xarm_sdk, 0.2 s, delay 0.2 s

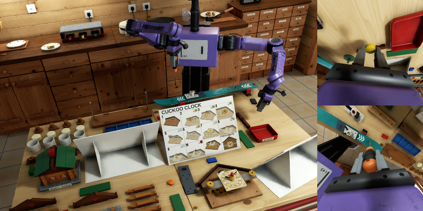R 409 -80 358, 0 0 -100, 93 -38 0, 33. L 464 443 108, -1 -27 -96, 100 -2 0, 29. Base. Camera 1873 190 1078, -79 -21 -57, -22 97 -6
right.set_servo_cartesian([408.6, -80.0, 357.9, -179.8, 0.2, 67.8])
right.set_gripper_position(296)
left.set_servo_cartesian([463.6, 442.6, 108.4, 180.0, 15.8, 88.6])
left.set_gripper_position(260)
base.move(0.0, 0.0, 0.0)

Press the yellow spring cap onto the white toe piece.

right.set_servo_cartesian([408.4, -79.9, 358.1, -179.8, 0.2, 67.8])
right.set_gripper_position(4)
left.set_servo_cartesian([424.8, 350.5, 114.0, 180.0, 16.2, 46.4])
left.set_gripper_position(6)
base.move(-0.1, 0.0, 0.0)
